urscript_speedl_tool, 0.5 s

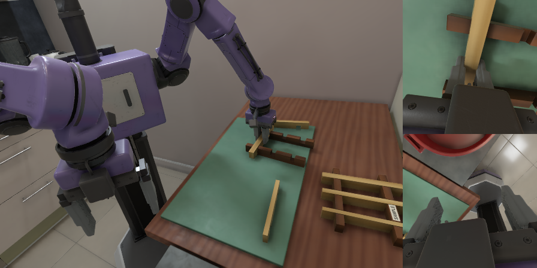R -172 283 247, 0 100 0, -96 1 -29, 94. L 161 479 707, 7 99 9, 80 0 -60, 18. Base. Camera 520, -7 52 85, 99 14 0

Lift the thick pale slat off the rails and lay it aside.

speedl(in_tool([0.000, 0.000, 0.000, 0.00, 0.00, 0.00]), a=5) # right
rq_move(0) # right
speedl(in_tool([0.006, -0.001, -0.050, 0.01, -0.21, 0.00]), a=5) # left
rq_move(255) # left
set_base([0.000, 0.000, 0.000])
